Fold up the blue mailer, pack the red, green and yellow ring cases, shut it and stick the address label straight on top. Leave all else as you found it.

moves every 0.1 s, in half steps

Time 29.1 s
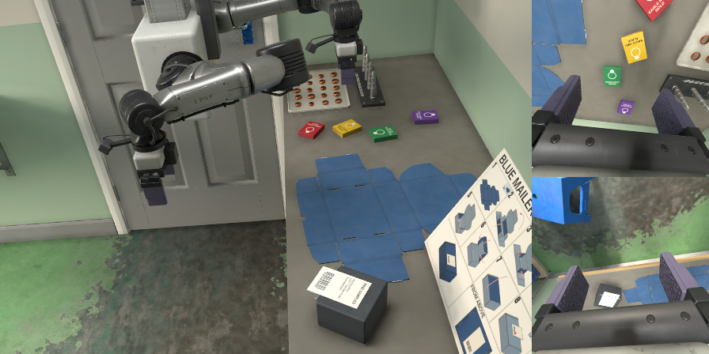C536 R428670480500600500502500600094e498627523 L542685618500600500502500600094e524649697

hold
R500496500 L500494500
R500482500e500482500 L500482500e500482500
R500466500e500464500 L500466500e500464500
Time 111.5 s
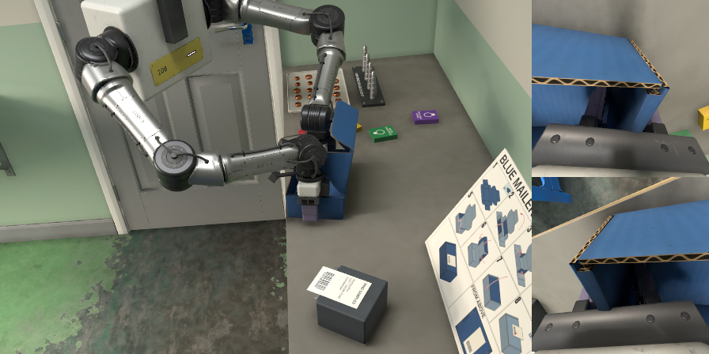C536 R507736523497598483519518597035e428683519 L517736578504599516520483597034e531656643

hold
hold
R480488507507500499504e482494481 L481490511496500501504
R462456511516500497525e462488464 L463458513488500505526e516472525
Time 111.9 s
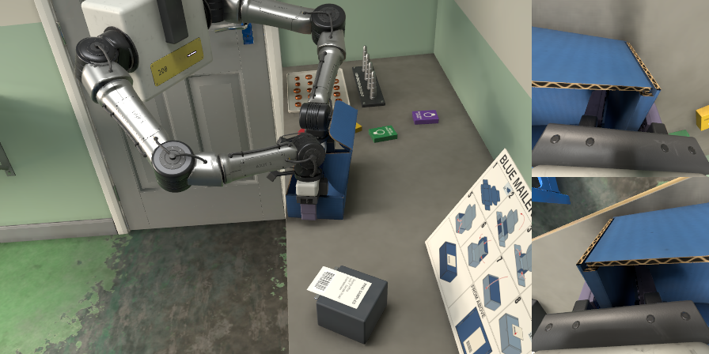C536 R505734524497599486519514597035e427683518 L516734579503599514520486597034e532656644

R458420512516502497500e458476457 L457420508485500504500e519450529
R467400504512502498500 L468400506488500502500e517440530
R477400473510500497500 L487404532490500501500
R472420440512500498500 L500420565491500502500
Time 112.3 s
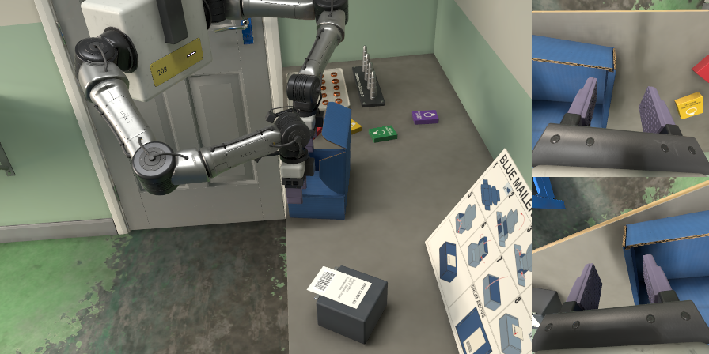C536 R498716522499600495520505598060e419678509 L510716583502600505520495598060e536645652

R463438416510500499500 L502440592493500504500
R463452413510500499500 L503454602491502502529
R477470441 L505486605493514498500
L507518607495526494500e504496610
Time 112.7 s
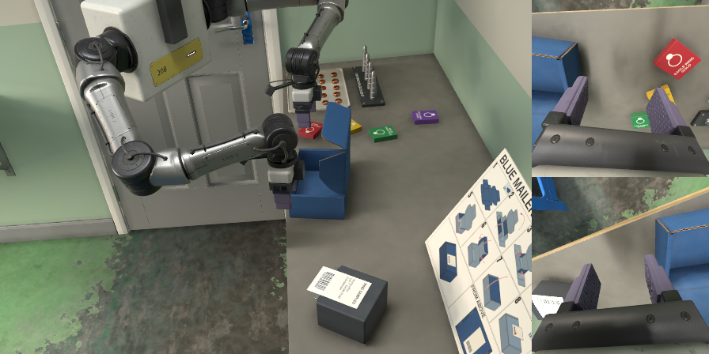C536 R492707507500600500520500598060e411672503 L511709604502600499526500596083e539640675

R498502501 L505538608496534493500
L505540608498536491500
L504540607498536491500
L505536598498532491500
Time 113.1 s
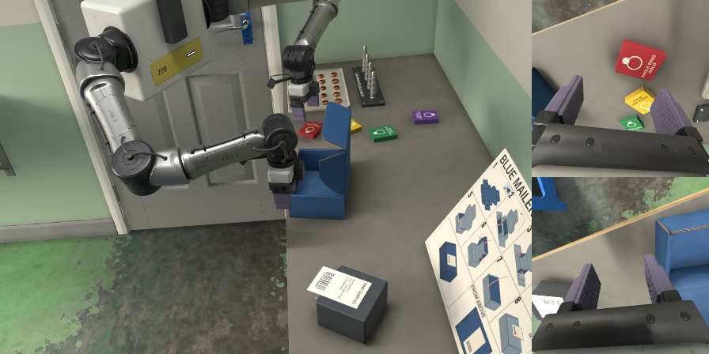C536 R492707508500600500520500598060e411672503 L511717626508600496550500587089e537643696

L502524564499520496500
L502510524
L502502499
L502500496500500500500
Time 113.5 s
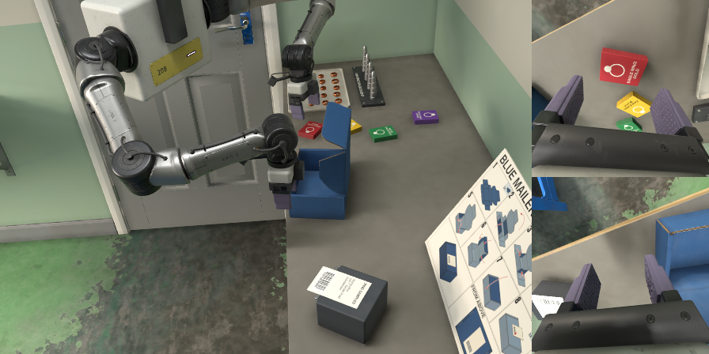C536 R492707507500600500520500598060e411672503 L512719631509599495555500584089e535644705

hold
hold
L502502499
L503502497
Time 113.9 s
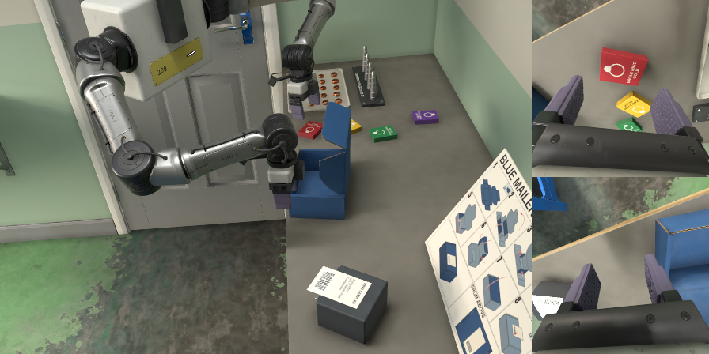C536 R492707508500600500520500598060e411672503 L512719631509599495555500584089e535644705

hold
hold
hold
hold
L509540495
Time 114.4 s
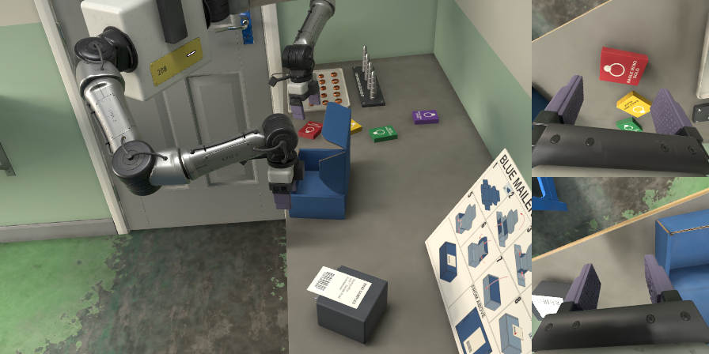C536 R492707508500600500520500598060e411672503 L512719631509599495555500584089e535644705

L518578493499500498500e505530478
L513586494
L507564496
L503544500
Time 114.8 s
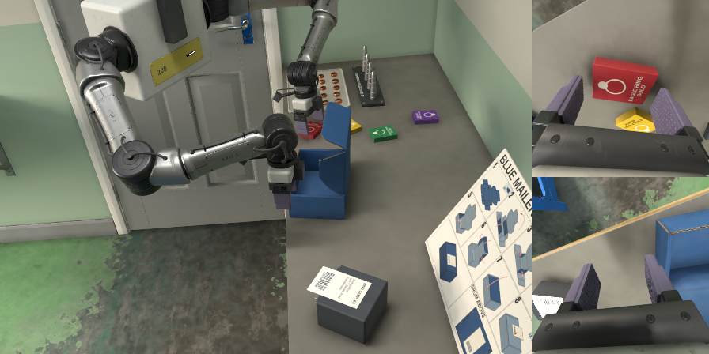C536 R492707508500600500520500598060e411672503 L515734630509599494555500584089e536650701

L501528502
L500514500
hold
hold
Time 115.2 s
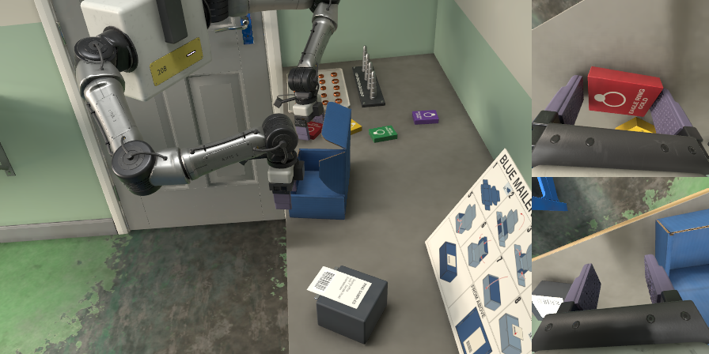C536 R492707508500600500520500598060e411672503 L515738630509599494555500584089e535653700

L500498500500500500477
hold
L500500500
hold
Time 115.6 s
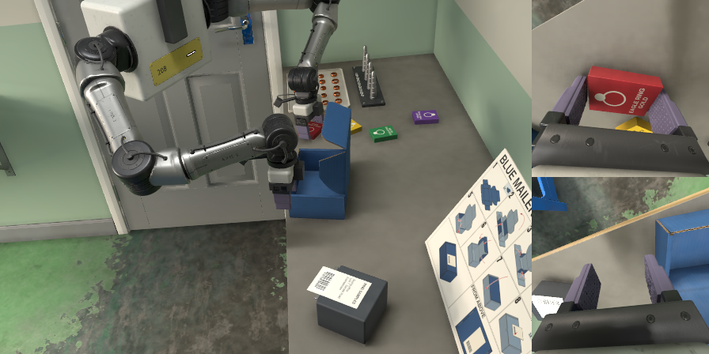C536 R492707508500600500520500598060e411672503 L515738630509599494555500584076e535653700

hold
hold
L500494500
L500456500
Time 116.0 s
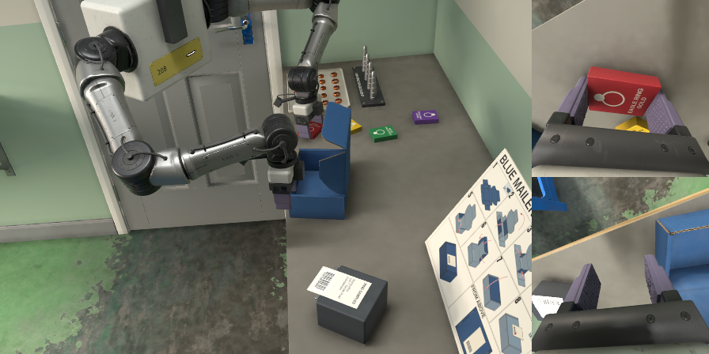C536 R492707508500600500520500598060e411672503 L515737630509599494555500584073e535652700

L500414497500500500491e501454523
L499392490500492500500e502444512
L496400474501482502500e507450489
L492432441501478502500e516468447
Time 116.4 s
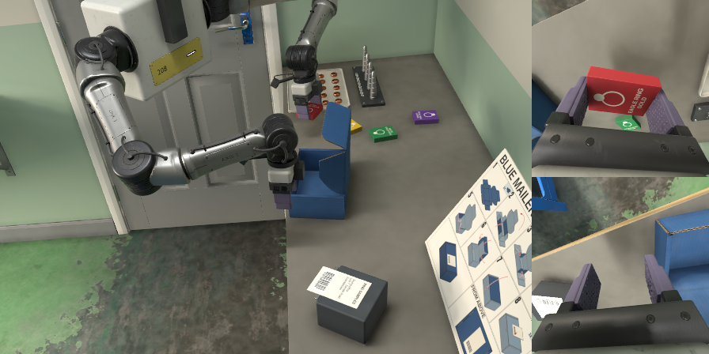C536 R492707508500600500520500598060e411672503 L514716627509599495548500588074e536643702

L488464408500478500500
L484488391500478500500
L484494388500478500500
L485498389500478500500
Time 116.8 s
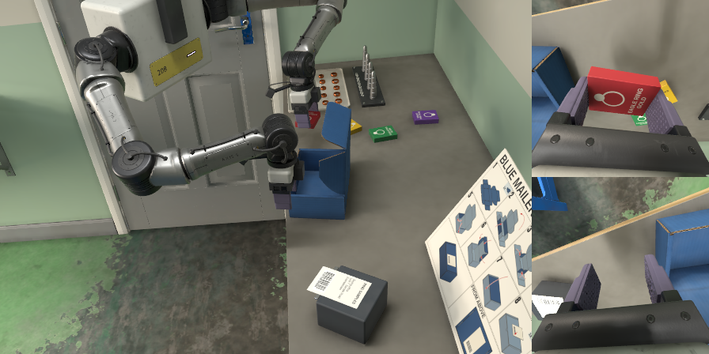C536 R492707508500600500520500598060e411672503 L512714605510599497534500594072e539642680

L485500389499478498500e495504386
L485498389497478500500e488500390
L485498389498480501500
L488498390500488500500
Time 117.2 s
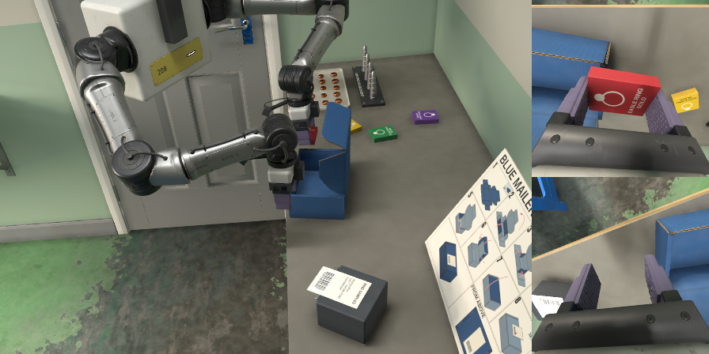C536 R492707508500600500520500598060e411672503 L509713582510599498519500598072e537643657

L489500388
L492500389
L499502391
L508520404e461516423
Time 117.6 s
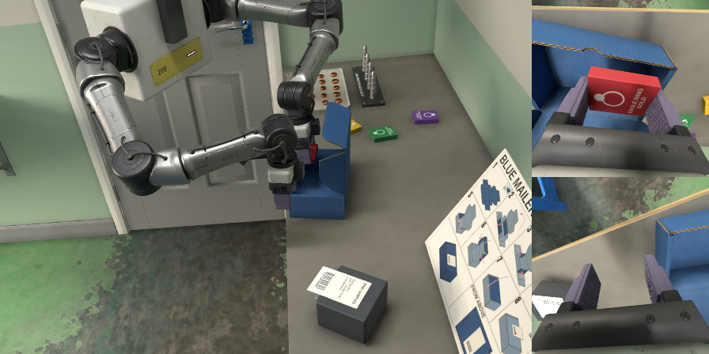C536 R492707508500600500520500598060e411672503 L508714559510599499518499598072e530646637

L516538423
L514532457
hold
L503502500
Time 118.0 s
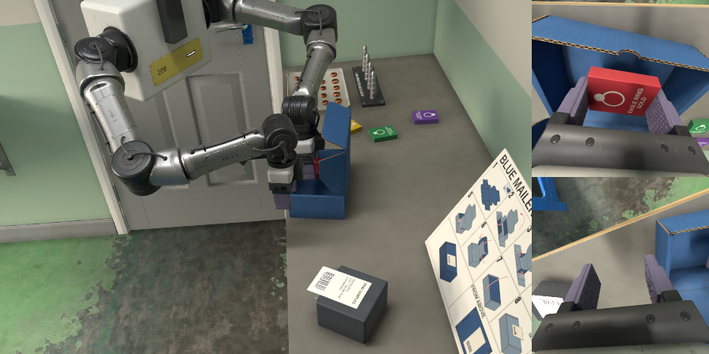C536 R492707508500600500520500598060e411672503 L510718551510599498519500598072e525650628

hold
L503506500
L504528499
L507554499
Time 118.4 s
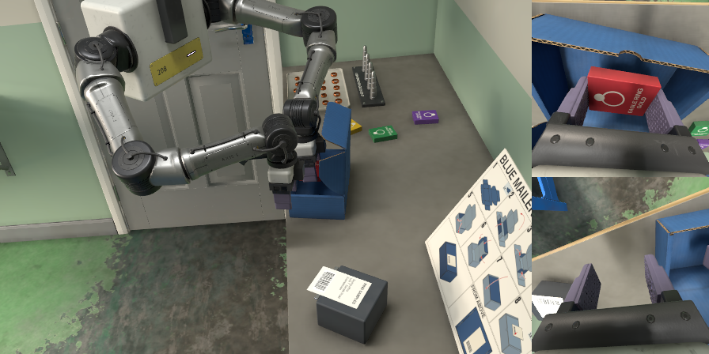C536 R492707508500600500520500598060e411672503 L510722551510599498519500598072e525651628

L507568499
L506568498
L503554497e489526493
L502538499
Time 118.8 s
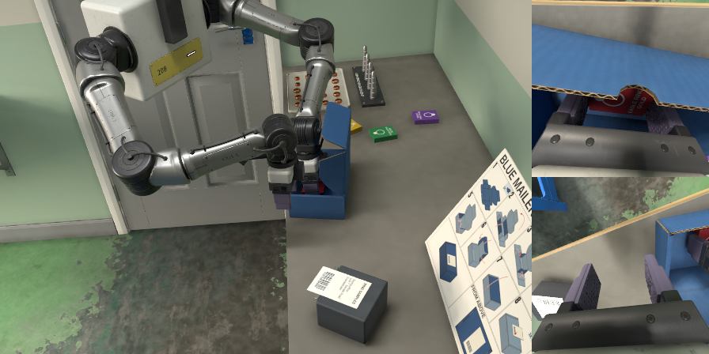C536 R492707508500600500520500598060e411672503 L511735551511599498519500598072e522659627

L502522499
L500512500498500501515
L500504500
hold
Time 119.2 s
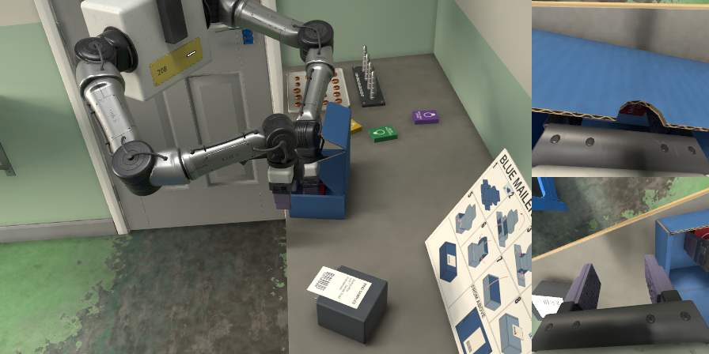C536 R492707508500600500520500598060e411672503 L511737551510599498519501598080e522661626

hold
hold
hold
L500492500
L496460501
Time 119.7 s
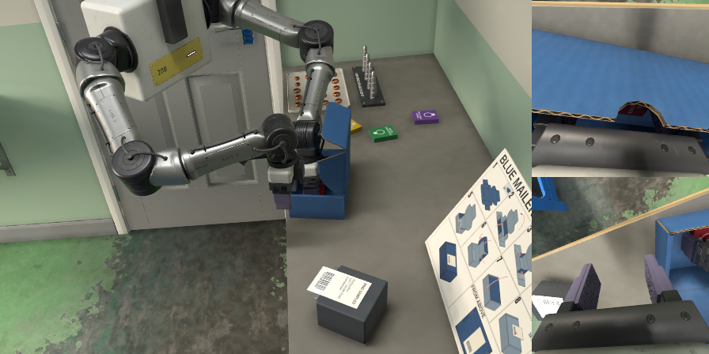C536 R492707508500600500520500598060e411672503 L511737551510599498519501598087e522660627

L494422502
L492400506e520438512
L491406518502500499503
L490428547
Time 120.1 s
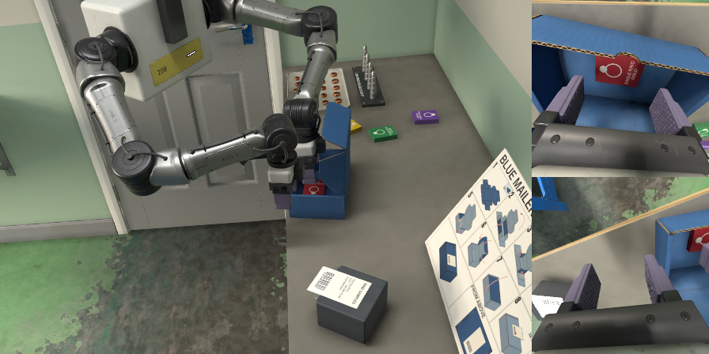C536 R492707508500600500520500598060e411672503 L510719553511599497519501598087e526650629

L491456576501502502500
L495482596501514502500
L499498601501528502503e536486582
L504504601500536500500e532488588
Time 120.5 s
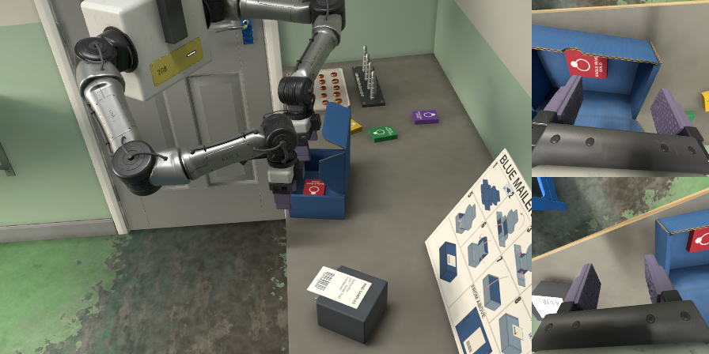C536 R492707508500600500520500598060e411672503 L509713570510599497528500596090e533645644

L511504600500538500500e529486593
L520508601501540502500
L527506597501540502500
L544508586502538499500
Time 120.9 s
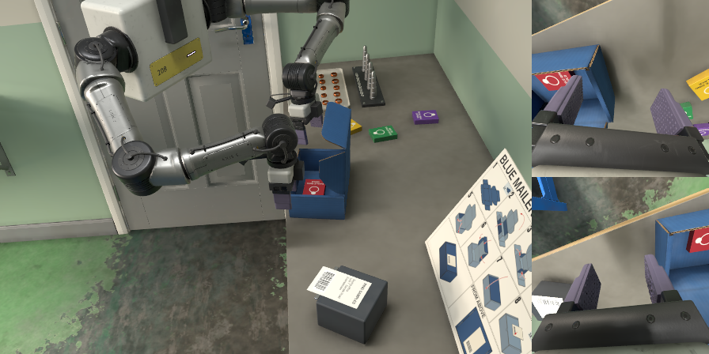C536 R492707508500600500520500598060e411672503 L512714590509599494553501585090e539643665

L564508572500538500500
L581508555501538502500e503488581
L590508542501536502500e500488565
L595508532502538499500e499490551
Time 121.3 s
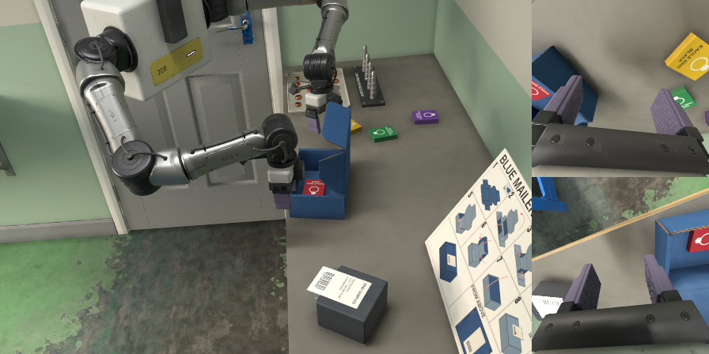C536 R492707508500600500520500598060e411672503 L527716603506599492574501567090e539641681

L595510532502538499500e498496544
L595506532499538498500
L595508532500538500500
L594510533500538500500
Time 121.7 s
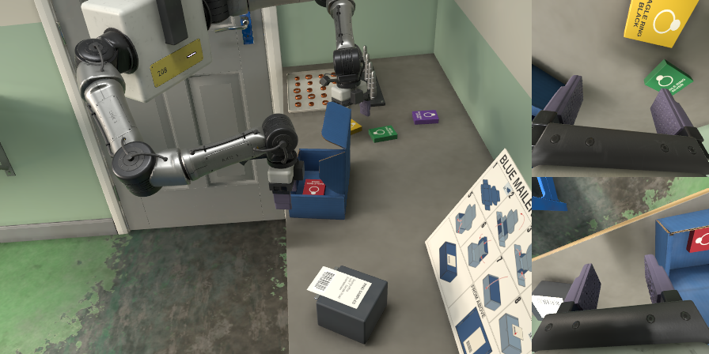C536 R492707508500600500520500598060e411672502 L547717609504599490589500545090e538641690

L594510531500538500500
L595508532499538498500
L590506532500536497500e500504500
L556506520502524499500
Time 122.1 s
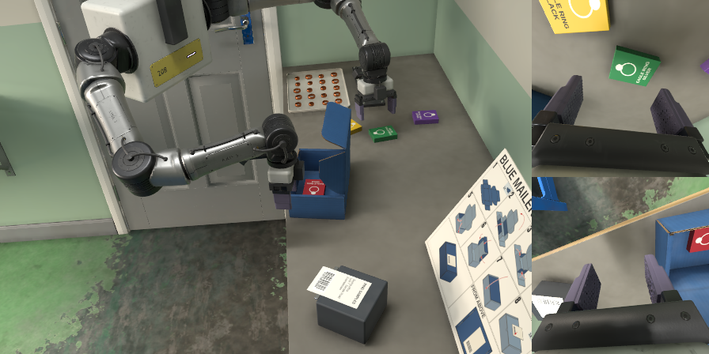C536 R492707508500600500520500598060e411672503 L566719616502599489598500520090e538643692

L521502506
hold
hold
hold
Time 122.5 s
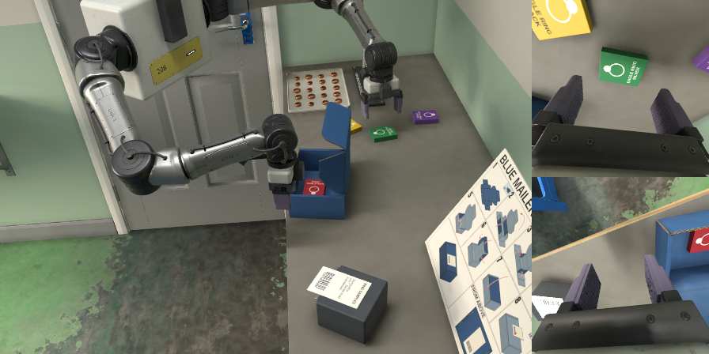C536 R492707508500600500520500598060e411671503 L568720617501599490599500516090e538643692

hold
R502498499
R503498497 L500498497
hold
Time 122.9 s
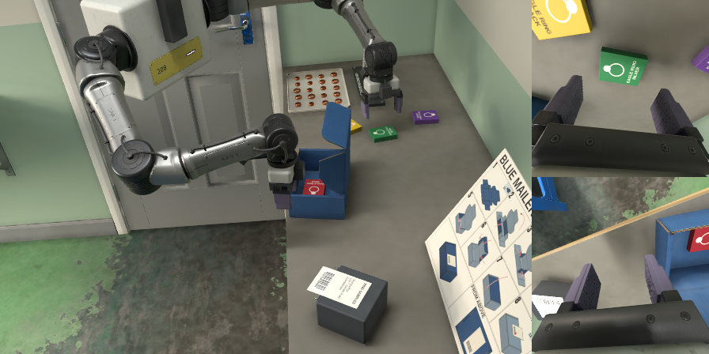C536 R492707508500600500520500598060e412671503 L568719617502599490599500516090e538643692

hold
hold
hold
L502542490
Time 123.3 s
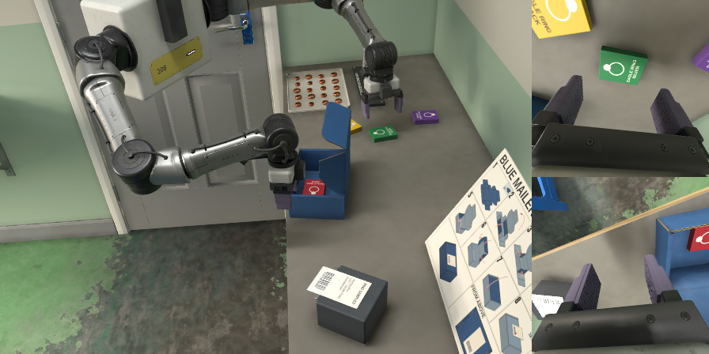C536 R493707507500600500520500598060e412671503 L569720617502599490599500516090e538643691

L504578483
L501588486
L500564494499500498500
L501544502
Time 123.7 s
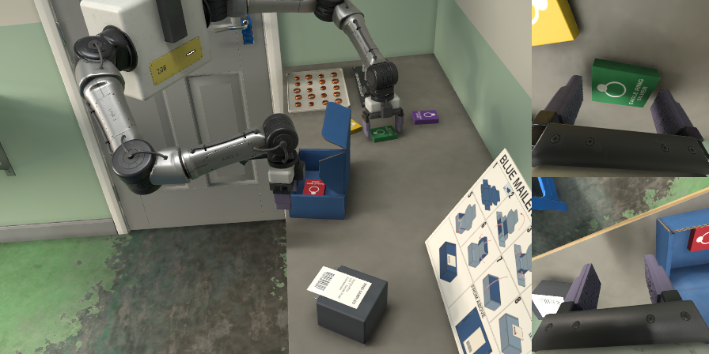C536 R492707507500600500520500598060e412671503 L569735614502599490599500516090e538651686

L501526502e501508492
L500514500
hold
L500500500
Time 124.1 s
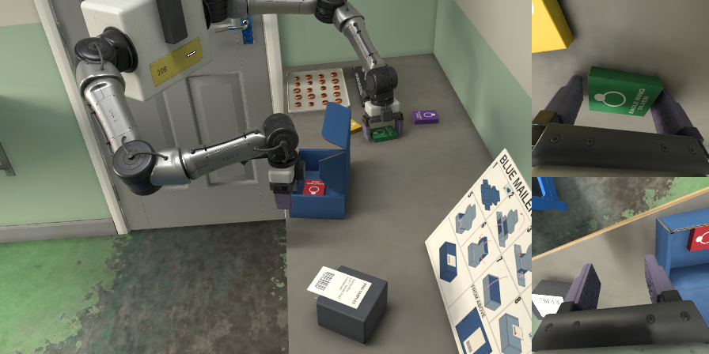C536 R493707507500600500520500598060e412672503 L569738614502599489599500516090e538653684

L500500500500500500476
hold
hold
hold
hold
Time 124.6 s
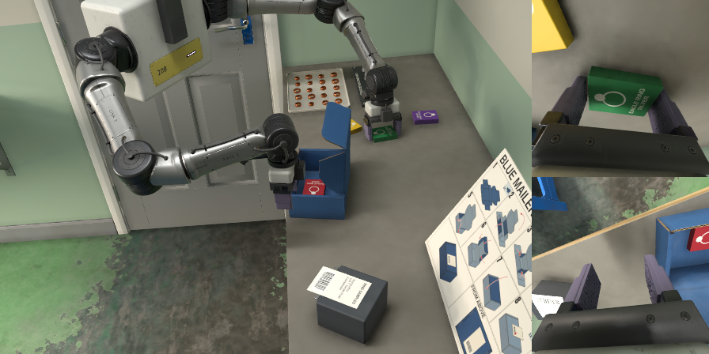C536 R493707507500600500520500598060e412672503 L569738614502599489599500516076e538653684

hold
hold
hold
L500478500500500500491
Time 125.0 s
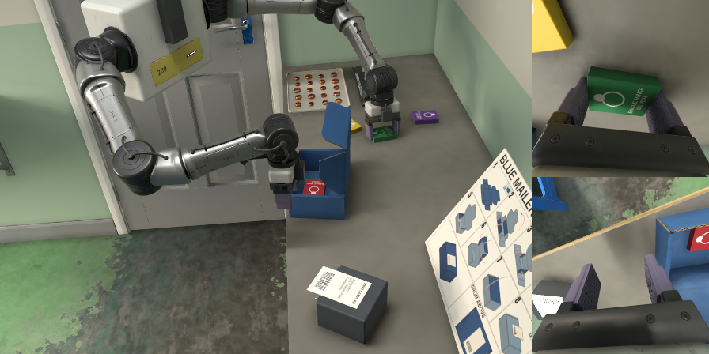C536 R493707507500600500520500598060e412672503 L569738614502599490599500516073e538653684

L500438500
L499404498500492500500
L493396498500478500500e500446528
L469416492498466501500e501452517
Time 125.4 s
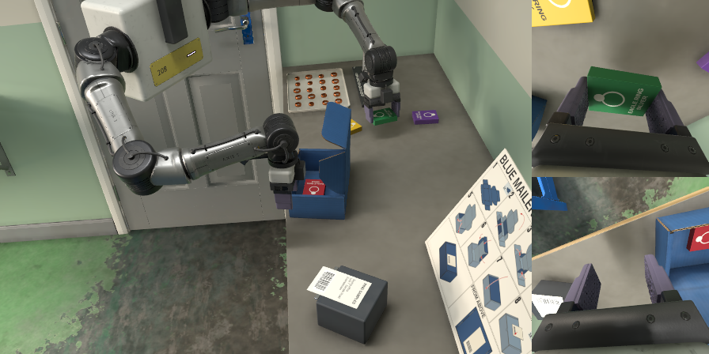C536 R493707508500600500520500598060e412672503 L568719614504599489597499526073e538645689

L438446482500462503500
L411474476501462502500
L402490471501462502500
L402500471500462500500
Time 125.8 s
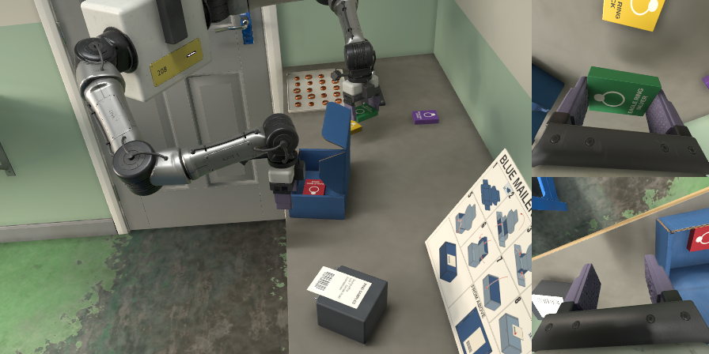C536 R492707507500600500520500598060e412672503 L550714609506599491586500551073e538639690

L402502471500462500490
L399500470498462501500e503498463
L399500470500462503500e504498458
L402500471501462502500e504500449
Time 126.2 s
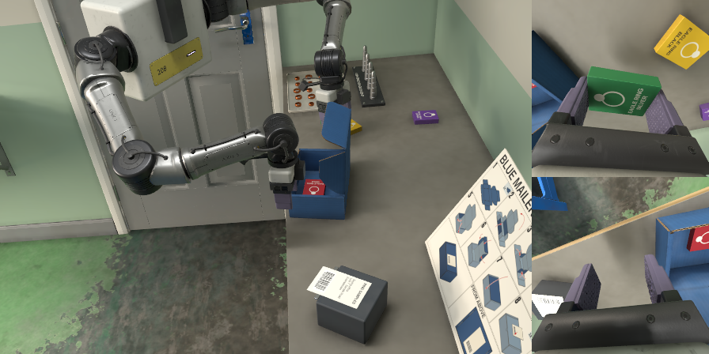C536 R493707507500600500520500598060e412671503 L530714603508599493569500572072e539639683

L402502468500462500500e502506441
L410500456498462501500
L426498437498462501500
L447496419500462500500
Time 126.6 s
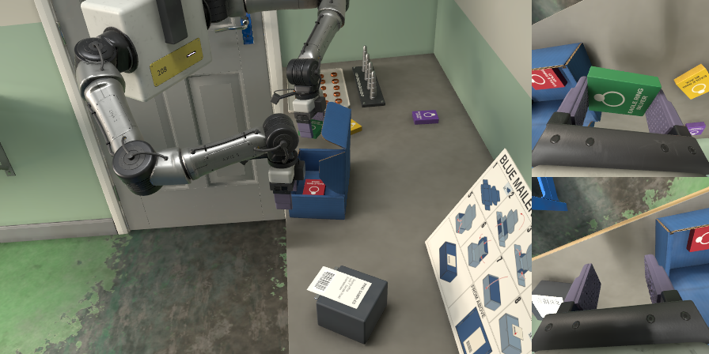C536 R492707508500600500520500598060e412672503 L513714592509599495548500588072e539641669

L464496405500462500500
L476496400498462501500e476510397
L483496399498464501500e471504401
L489496397500472500500
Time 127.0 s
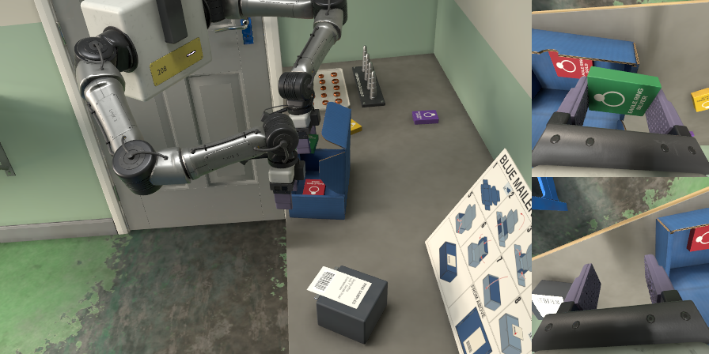C536 R493707507500600500520500598060e412672503 L508713572510599497523500597072e535643648

L493498396500484500500
L501510405
L512532419
L514536446
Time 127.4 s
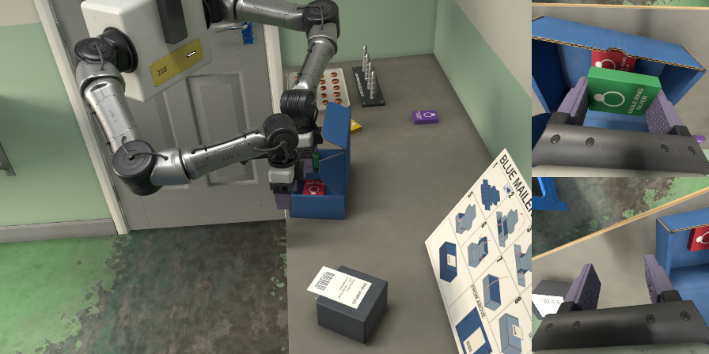C536 R493707507500600500520500598060e412672503 L509717553510600498518500598072e527647631

L509522474
hold
hold
hold
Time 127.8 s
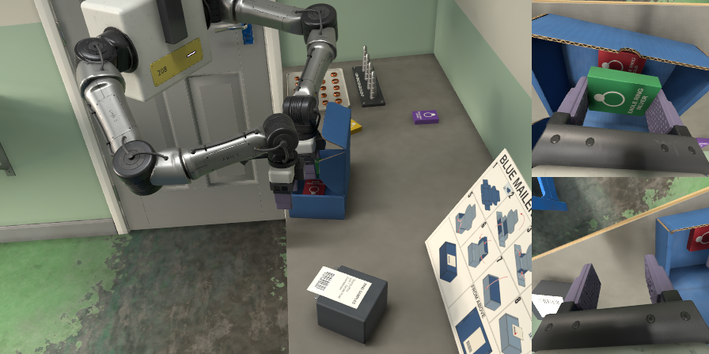C536 R493707508500600500520500598060e412672503 L510719551510599498519500598072e525649628

hold
L504538499
L507572496e488538492
L505574496e485538489
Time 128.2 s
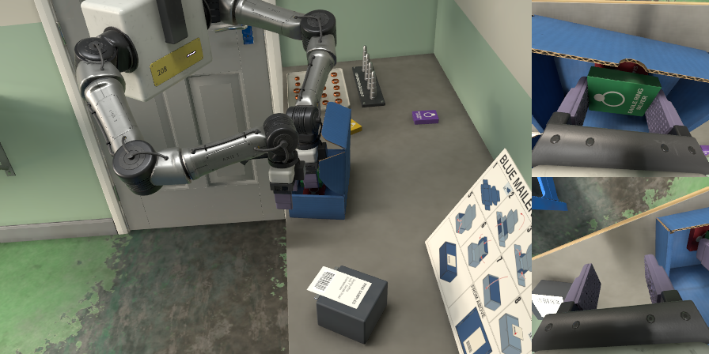C536 R493707508500600500520500598060e412672503 L511728551510599498519500598072e524654627

L502544496
L502522499
L501512502500500500515
hold
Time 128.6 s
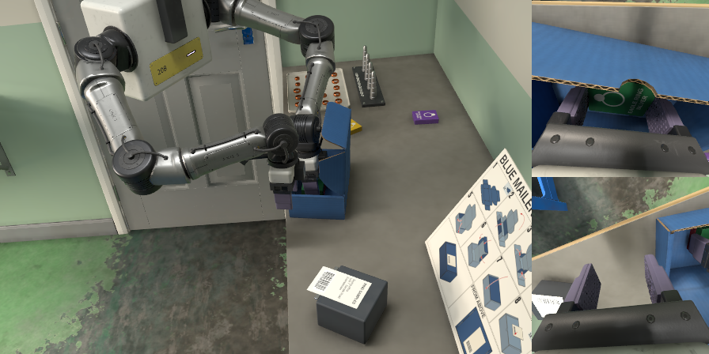C536 R493707507500600500520500598060e412671503 L511732551510599498519500598072e523657626

L500502500
hold
hold
hold
L500492500
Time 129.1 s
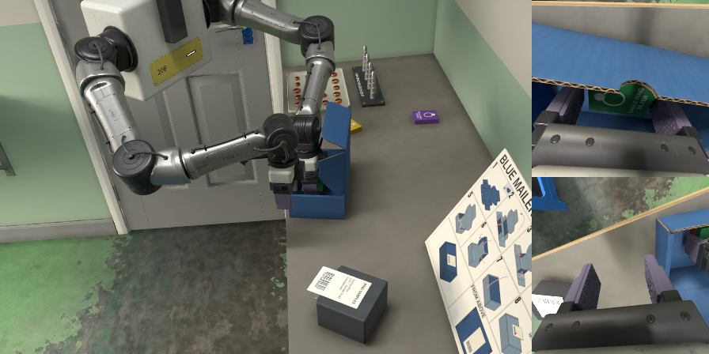C536 R493707507500600500520500598060e412671503 L511733551510599498519500598087e523657626

L496454501
L492414506
L489402530e529438531
L488420560500498500503e537444553
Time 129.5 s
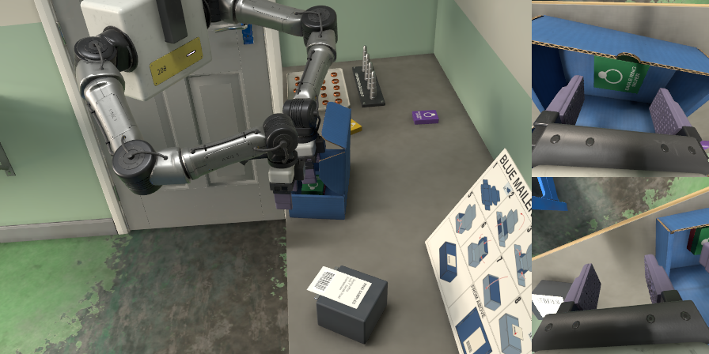C536 R493707507500600500520500598060e412671503 L510719553510599497519501598087e526649630

L490456590e541458570
L494486607500502500500
L502502617501518502500
L512504616503532500500
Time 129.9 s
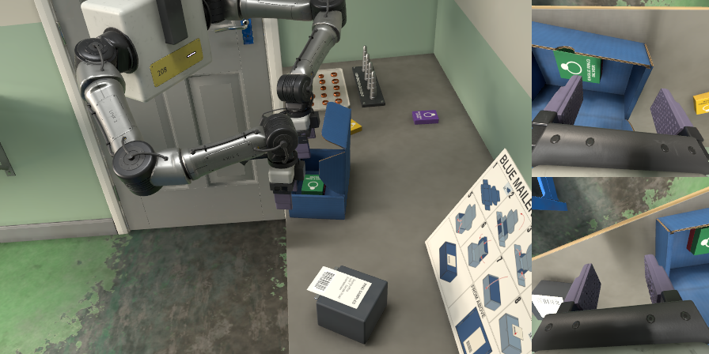C536 R492707508500600500520500598060e412672503 L508713573510599496523501597090e534643647

L520508614503540500500
L526508611500542500500e523488614
L539510608500542500500e516484615
L551510601501540502500
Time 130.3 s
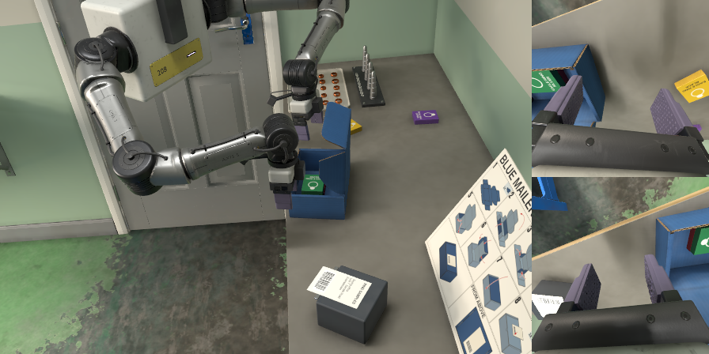C536 R492707507500600500520500598060e412672503 L514714596510599494550501587090e539641670

L565514592503540500500
L571514587502542499500
L575514586500542500500e488494604
L577514584500540500500e485492597
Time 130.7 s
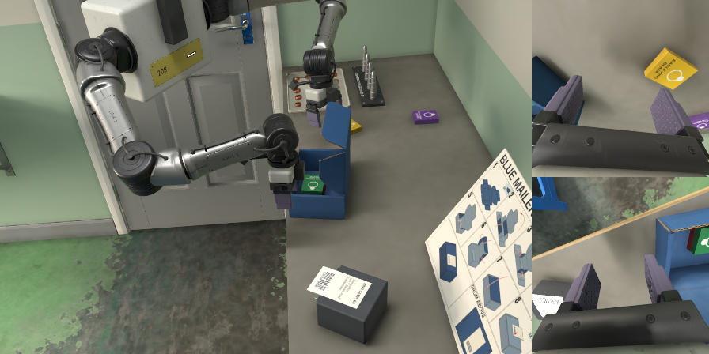C536 R492707507500600500520500598060e412672503 L527717614507599492573501568090e538640693

L577514584500540500500
L572512578502538499500
L545508551502526499500
hold
